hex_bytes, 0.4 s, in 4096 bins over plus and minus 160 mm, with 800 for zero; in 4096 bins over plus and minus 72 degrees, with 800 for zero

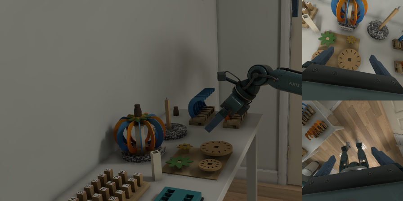R 606 112 1522, 0 100 0, 76 0 65, 110. L 171 397 1104, -62 73 29, 42 0 91, 110. Base. Camera 518, -2 27 96, 100 8 0

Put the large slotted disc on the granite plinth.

8008008008008008000006EF80C910800800800000800800800
